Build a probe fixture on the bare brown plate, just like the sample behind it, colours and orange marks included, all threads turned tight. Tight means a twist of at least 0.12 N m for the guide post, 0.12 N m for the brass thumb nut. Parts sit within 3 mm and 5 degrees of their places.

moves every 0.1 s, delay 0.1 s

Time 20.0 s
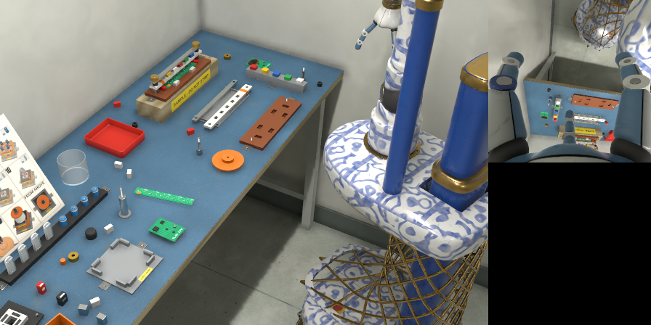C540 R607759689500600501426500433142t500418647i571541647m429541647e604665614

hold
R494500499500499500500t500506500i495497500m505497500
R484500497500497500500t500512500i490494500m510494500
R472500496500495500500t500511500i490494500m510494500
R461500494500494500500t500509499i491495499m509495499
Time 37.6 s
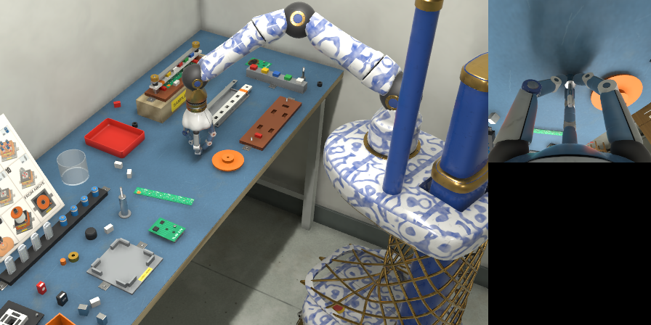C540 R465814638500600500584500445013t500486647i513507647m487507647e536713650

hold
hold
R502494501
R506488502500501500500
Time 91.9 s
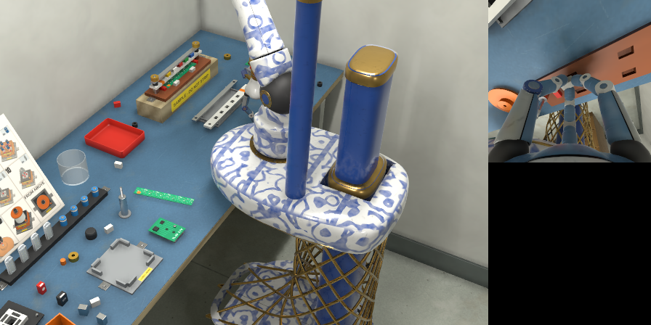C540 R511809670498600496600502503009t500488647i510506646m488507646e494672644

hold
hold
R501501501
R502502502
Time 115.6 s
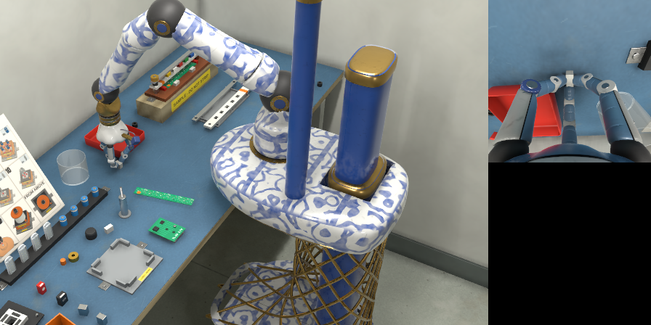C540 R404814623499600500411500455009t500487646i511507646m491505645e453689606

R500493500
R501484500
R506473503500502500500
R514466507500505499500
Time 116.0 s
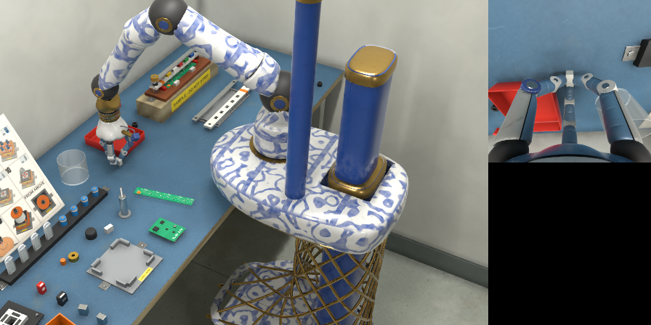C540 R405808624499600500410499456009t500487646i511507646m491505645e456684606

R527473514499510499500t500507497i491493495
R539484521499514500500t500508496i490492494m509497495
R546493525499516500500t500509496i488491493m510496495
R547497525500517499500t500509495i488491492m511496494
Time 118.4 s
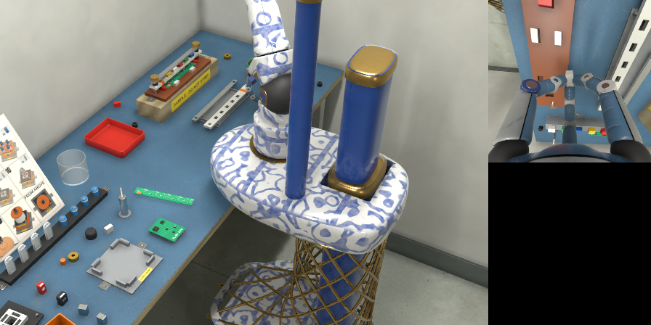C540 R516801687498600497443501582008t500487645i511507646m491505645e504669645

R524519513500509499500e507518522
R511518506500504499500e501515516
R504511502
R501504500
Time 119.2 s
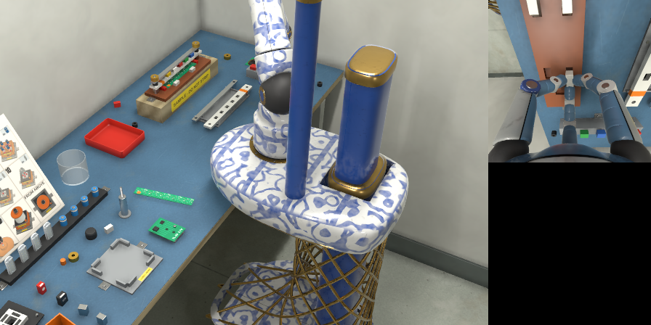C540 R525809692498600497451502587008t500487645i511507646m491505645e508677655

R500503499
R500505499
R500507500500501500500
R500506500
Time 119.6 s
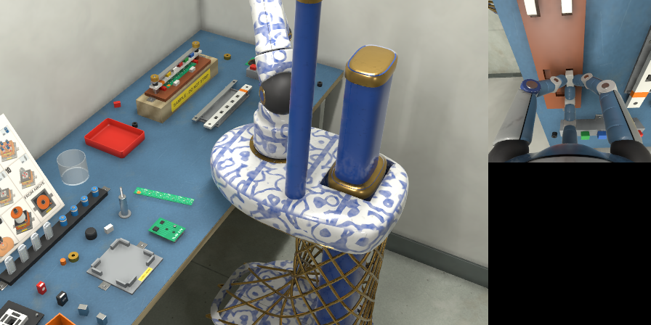C540 R525811691498600498452501588008t500487645i511507646m491506645e508677656

R500505500
R500504500
R500503500
R500502500
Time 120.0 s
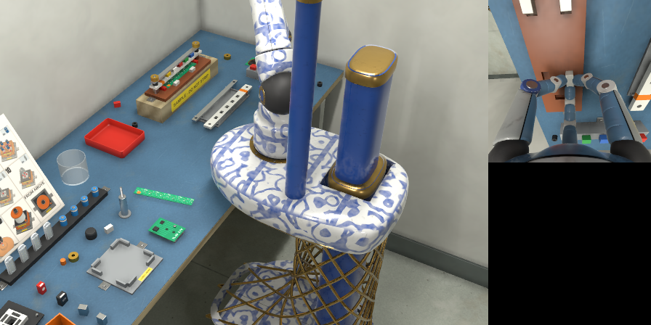C540 R525813692498600498453501588008t500487645i511507646m491506646e509679658

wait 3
Rt500505498i493495496m505499498
Rt500499500i499500500m501500500
Ri501500500m499500500
Rt500498500i501501500m499501500
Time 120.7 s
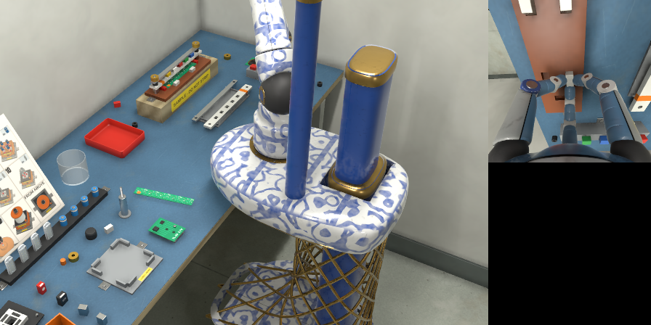C540 R525813691498600498453501588011t500486646i512508647m491506646e509679658

Ri502501499m498501499
Rt500498500m498502500
Rt500494500i505502500m493504500
Rm493504501
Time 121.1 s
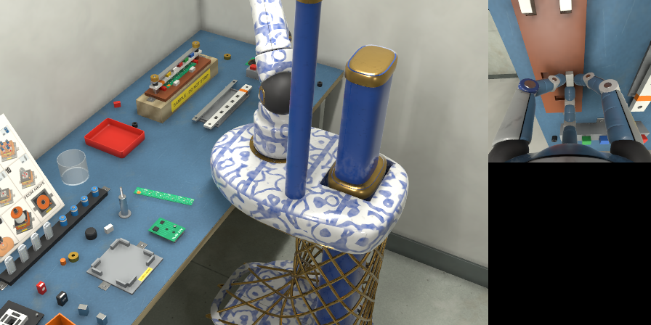C540 R525813691498600498453501588014t500484646i514509646m489507645e509679658

hold
Rt500499501
Rm498501500
hold
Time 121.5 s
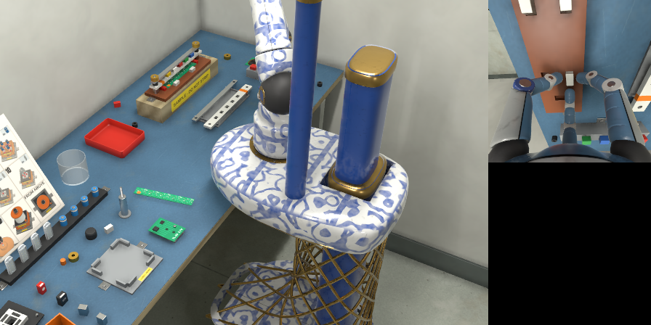C540 R525813691498600498453501588026t500479647i518511646m482511646e509679658

hold
R500494500
R500485500t500499499i501500500
R500472500
R499460499t500499500
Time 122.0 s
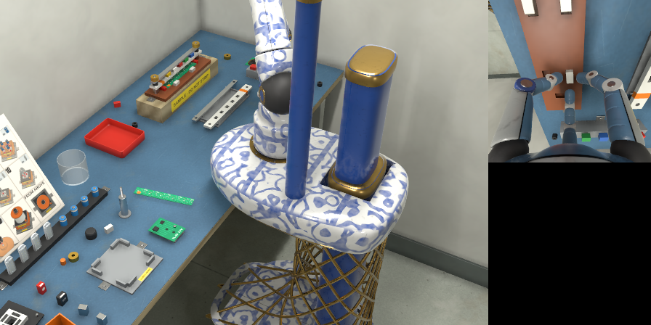C540 R525809691498600498453501588027t500479646i518511646m481511646e508675654

R495452498
R490452495500501500500
R478462489500502500500
R465474483499503499500
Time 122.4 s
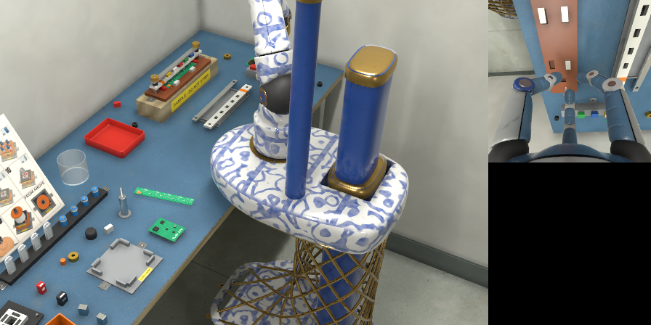C540 R522790690498600499454500589028t500478647i519511646m481511646e506664638

R456487479499504499500
R452495476499504500500
R452499475500504500500
R452500476500504500500
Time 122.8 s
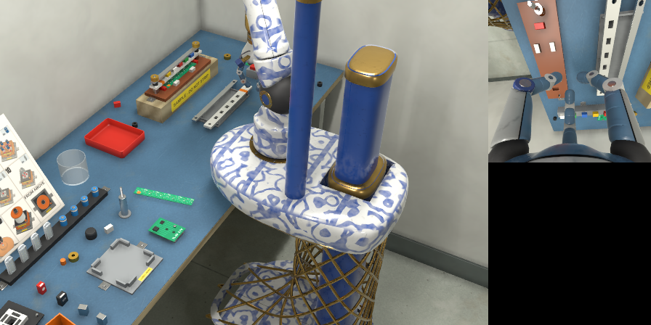C540 R503785680498600499459500591028t500478647i519511646m481511646e500660627

R452500476499504500500
R452500476499503500500e483499481
R452500475500503500500e483499480
R453500472500503500500
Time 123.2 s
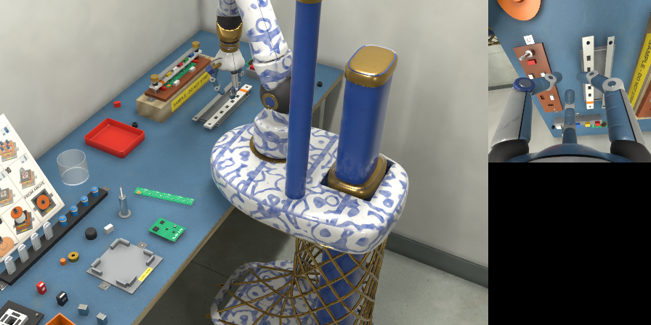C540 R483785670499600499464501593028t500478647i519511646m481511646e493659618

R456499469500503501500
R459499467500503501500
R462500463499503500500
R464500460499503500500
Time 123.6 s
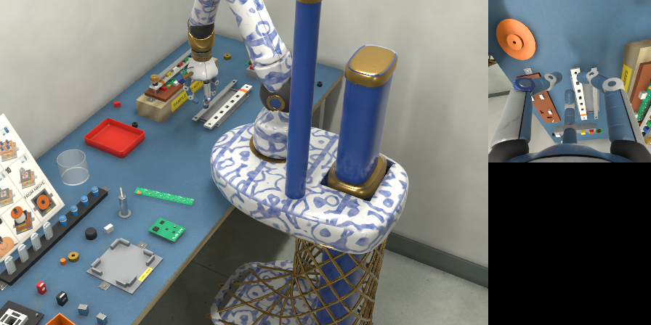C540 R464785656499600500468500595028t500478647i519511646m481511646e489659610

R466500459500503501500
R468499457500503501500
R470499455500503500500
R474500454500503500500
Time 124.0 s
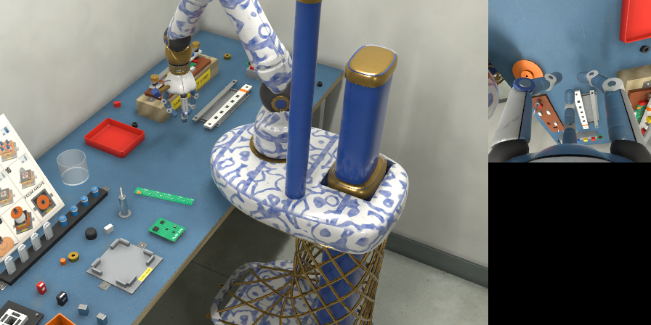C540 R450785637499600500473500596028t500478647i519511646m481511646e487659600

R478500451499503500500
R481500450499503500500
R481500449500503501500
R481500449500503501500e498502475
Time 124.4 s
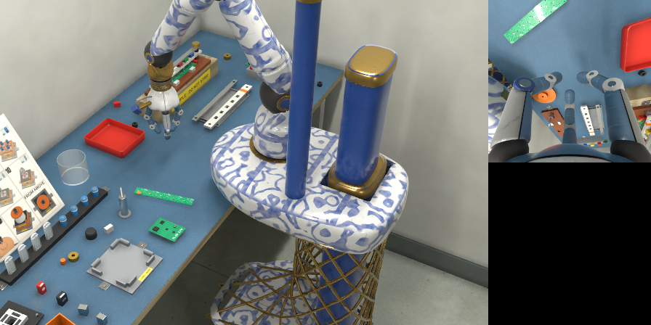C540 R442785619500600500477500597028t500478647i519511646m481511646e487659593

R479499451499504500500e496505474
R476499452499504500500e493507476
R475500453500504500500
R473500453500504500500
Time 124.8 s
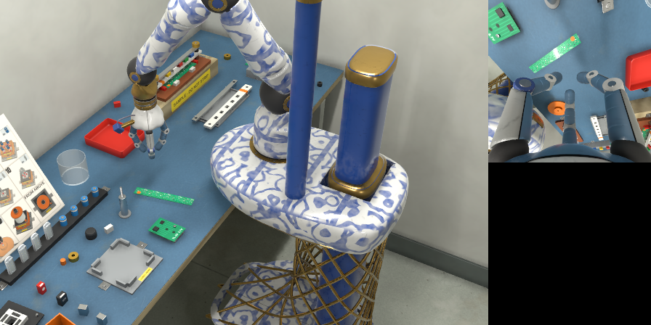C540 R432785595500600500483500598028t500478647i519511646m481511646e484662580

R472500454499504500500
R471500454499504500500
R471501455500504501500
R472503455500504501500
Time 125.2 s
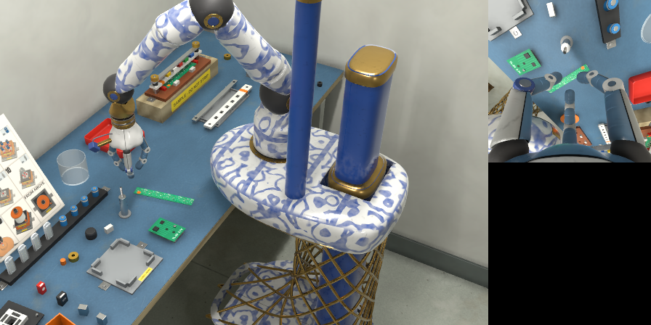C540 R420785575500600500489500599028t500478647i519511646m481511646e479668569

R475511460500504500500
R478521467499503500500
R485532478499502501500
R492539488
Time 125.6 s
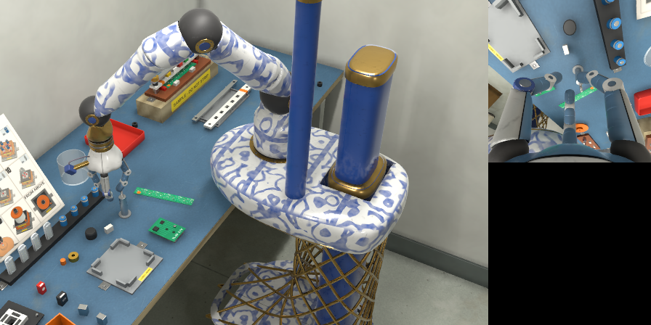C540 R411791559501600500494500600028t500478647i519511646m481511646e472678561

R497536496
R499526500
R500513502
R501504501
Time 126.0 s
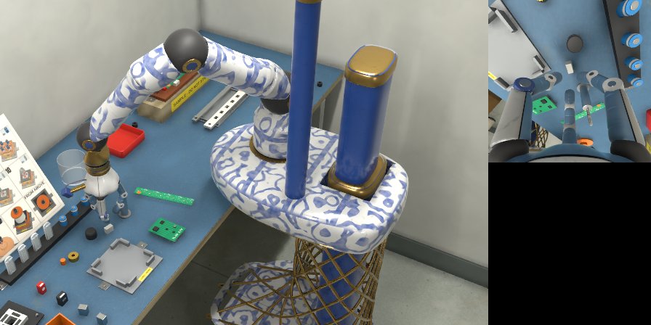C540 R409804557500600500494500600028t500478647i519511646m481511646e466684559

hold
hold
R500505500
R500511500
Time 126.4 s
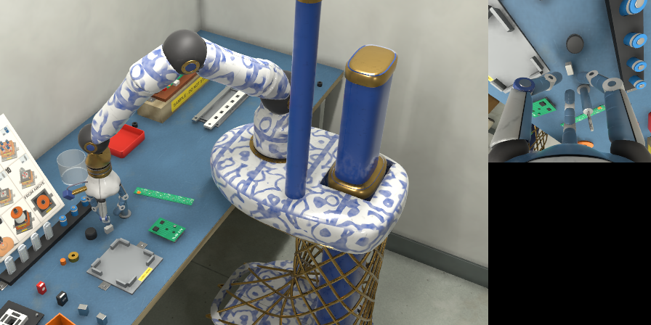C540 R409805557500600500494500600028t500478647i519511646m481511646e466685559

R499517500
R499520500
R500517500
R501511500
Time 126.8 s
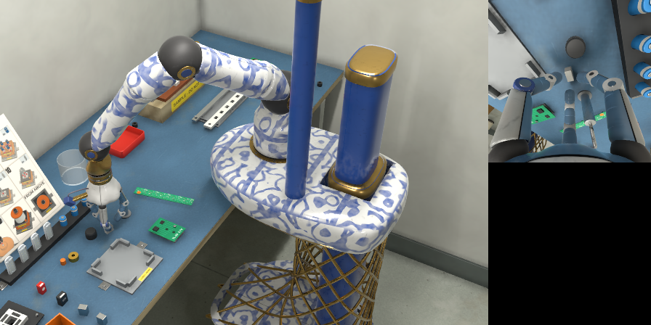C540 R409812557500600500494500600028t500478647i519511646m481511646e463689558

R501505500
hold
R500500500
Rt500505500i496498500m503498500
hold
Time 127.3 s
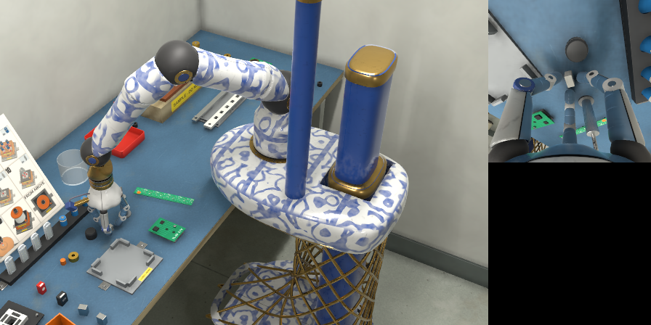C540 R409814556500600500494500600028t500478647i519511646m481511646e462690558

Rt500505500i496498500m503498500
Rt500505500i496498500m503498500
Rt500505500i496498500m503498500
Rt500505500i496498500m503498500
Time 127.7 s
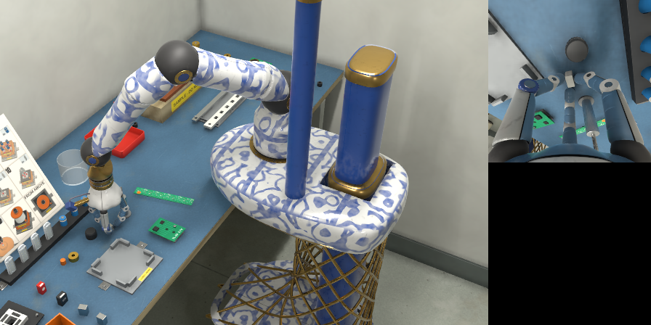C540 R409814556500600500494500600017t500485647i514508647m485509646e462690558

Rt500501500i500499500m504498501
Rm504498500
Rt500504498i496497498m502499499
Rt500509496i490494495m506496496
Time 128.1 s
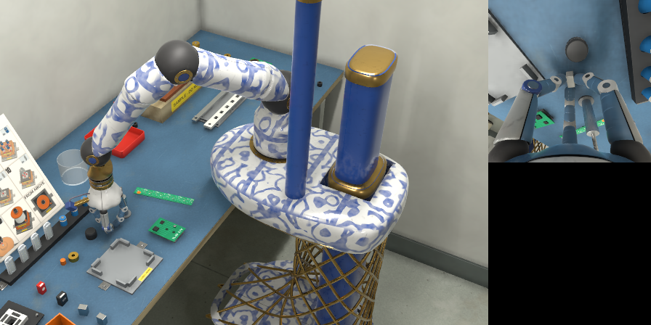C540 R409814556500600500494500600014t500486647i514508647m488507647e462690558

Rt500512494i485492492m510494493
Rt500512494i485491491m512493492
Ri486490491
Rt500509496i488491493m509496495
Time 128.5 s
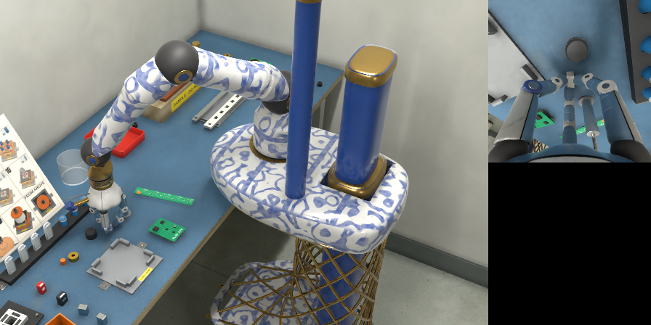C540 R409814556500600500494500600010t500489646i512508646m489506645e462690558

Rt500507497i491492495m507498497
hold
hold
R500493500
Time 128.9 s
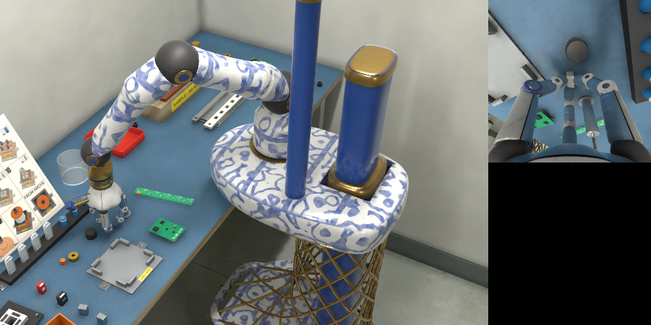C540 R409814556500600500494500600010t500488646i512508647m489506645e462690558

R500483500
R500468501
R500456501
R501449501t500508496i490491494m508498496
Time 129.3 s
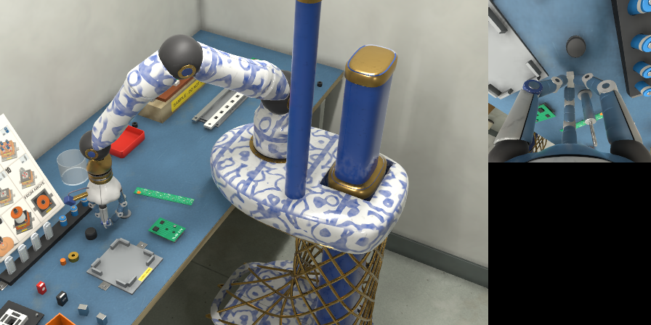C540 R409805557499600500494500600010t500488646i512508647m489506645e468683559

R502447504t500509496i489490493m510497495e524475505
R505452513500499499500t500510495i487489492m511496494
R509459524500497499500i486489491
R514473537500496500500t500510495
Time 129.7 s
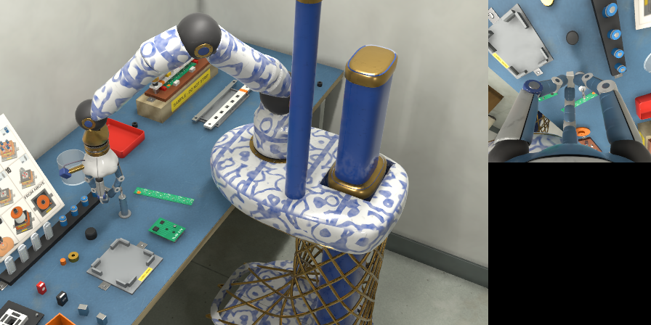C540 R411784560499600499493501600010t500489646i512508647m489506645e477671564

R519487546500495500500
R521495550500495499500
R521498551500495499500
R521500550500496500500
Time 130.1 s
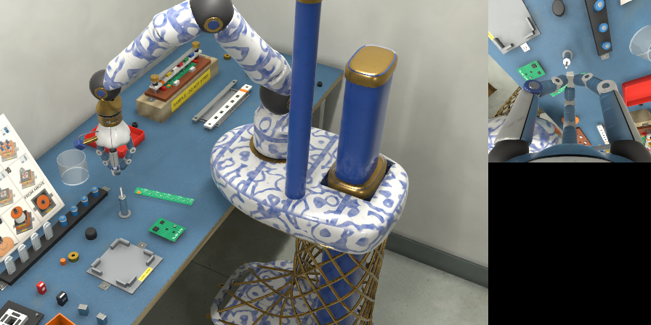C540 R418779580499600499486501599010t500489646i512508647m489506645e482664576

R523500549501496500500
R524500549501496500500
R524500548500496500500
R526500547500497500500
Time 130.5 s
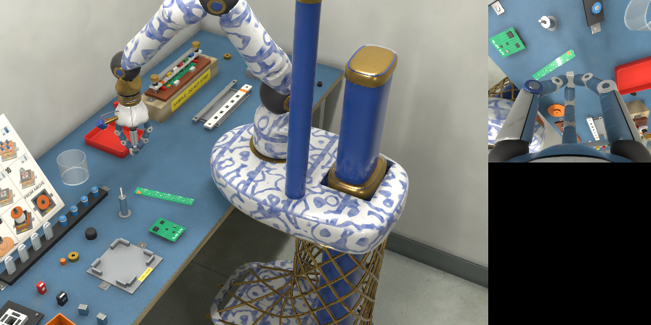C540 R427779601498600499480501598010t500489646i512508647m489506645e486660586

R527500547500497500500i487488491
R528500546500497499500
R529500547500497499500
R530499545501497500500
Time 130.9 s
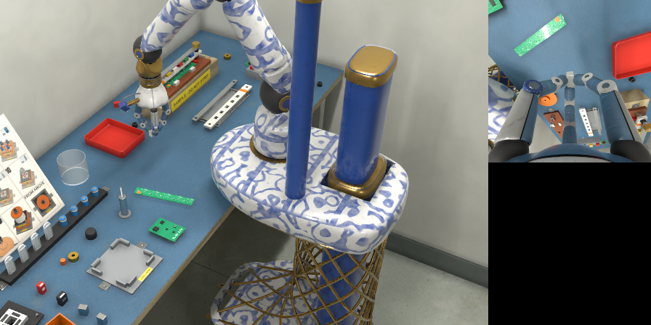C540 R439779621498600498475502597010t500488646i512508646m489506645e489658595

R532499544501497500500
R533500543500498500500
R533500543500498500500
R534500542501497500500e502500514
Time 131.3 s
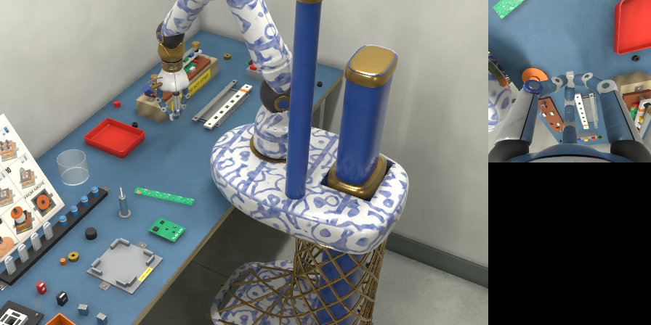C540 R452779640498600497472502596010t500488646i512508646m489506645e493656603

R536500541501497499500
R537500539500498499500m510497495
R538500538500498500500
R541500535501497500500
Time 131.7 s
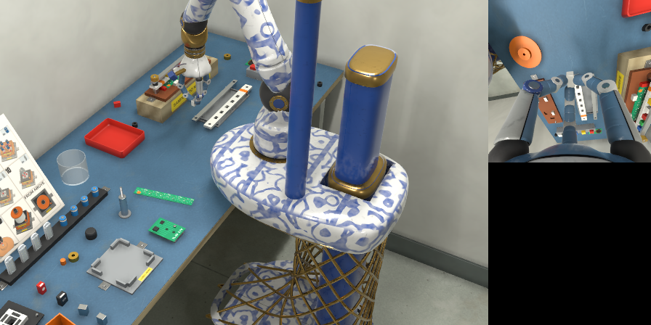C540 R467779658498600497468502595010t500488646i512508646m490506645e494657610

R544500531501497500500
R547500527500497500500
R549500524500497500500
R549500522500497499500
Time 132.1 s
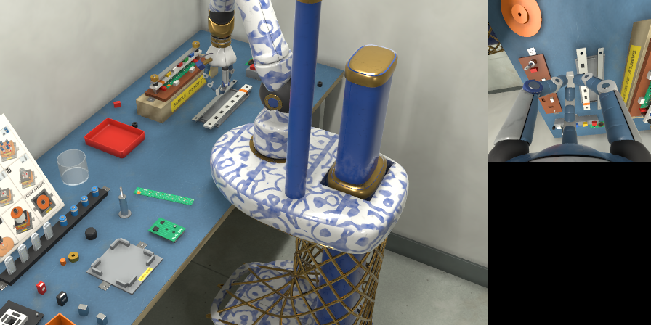C540 R486779671497600497464502593010t500488646i512508646m490507645e498657618

R549500520500497499500
R551500518501497500500
R552500516501496500500
R552501514500496500500
